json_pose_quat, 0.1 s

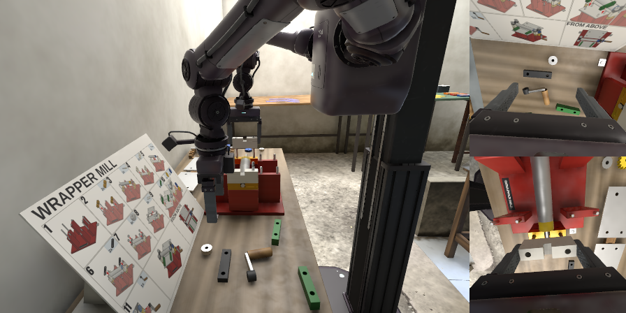R 351 -141 176, 1 0 -100, 100 0 1, 92. L 399 268 152, 0 0 -100, 0 -100 0, 105. Base. Camera 306 763 440, 9 -94 -34, -100 -8 -4
{"right": {"position": [0.351, -0.141, 0.176], "rotation": [0.003, 0.707, 0.707, 0.002], "gripper": 0.092}, "left": {"position": [0.399, 0.268, 0.152], "rotation": [0.000, -1.000, -0.001, -0.002], "gripper": 0.105}, "base": [0.000, 0.000, 0.000]}

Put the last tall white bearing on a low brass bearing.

{"right": {"position": [0.350, -0.142, 0.155], "rotation": [0.003, 0.707, 0.707, 0.001], "gripper": 0.079}, "left": {"position": [0.399, 0.268, 0.151]}}
